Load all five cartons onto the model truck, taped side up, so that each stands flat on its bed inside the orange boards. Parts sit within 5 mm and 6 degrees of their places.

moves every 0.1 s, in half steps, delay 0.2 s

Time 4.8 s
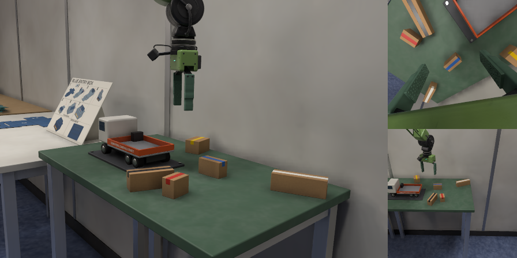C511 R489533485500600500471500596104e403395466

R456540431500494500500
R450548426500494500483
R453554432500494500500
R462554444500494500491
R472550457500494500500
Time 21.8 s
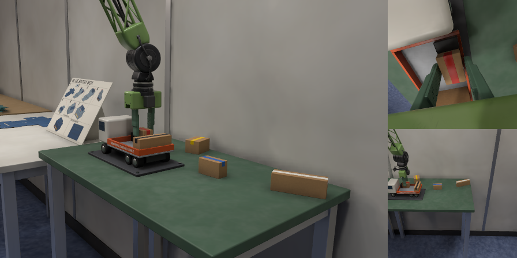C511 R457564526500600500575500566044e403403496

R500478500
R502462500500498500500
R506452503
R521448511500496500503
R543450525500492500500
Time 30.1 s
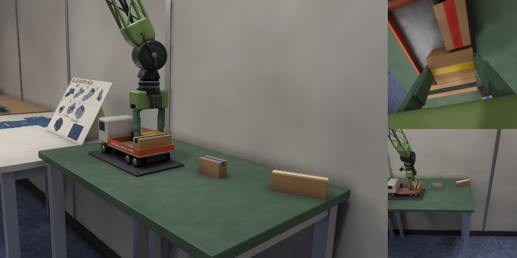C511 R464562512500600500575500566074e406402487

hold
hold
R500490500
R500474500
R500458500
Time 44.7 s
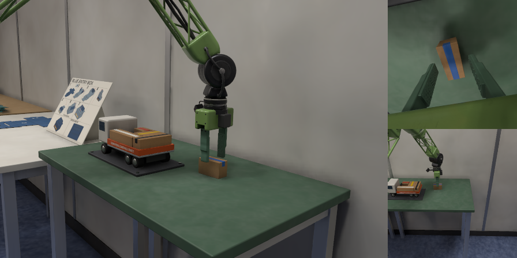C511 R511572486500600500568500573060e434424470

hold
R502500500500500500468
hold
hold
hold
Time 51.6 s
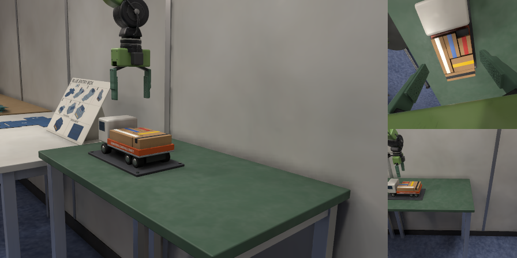C511 R448531521500600500575500566104e379384483

hold
R500500500
hold
hold
hold
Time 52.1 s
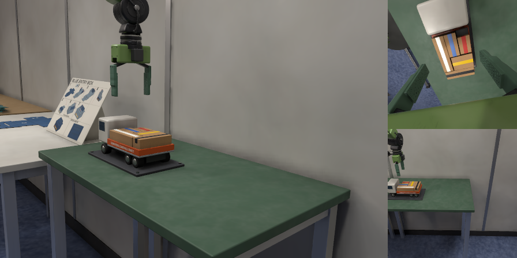C511 R449529521500600500575500566104e377384482

hold
hold
hold
hold
hold
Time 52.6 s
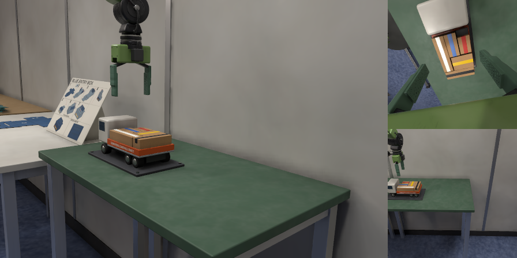C511 R449529521500600500575500566104e377384482

done
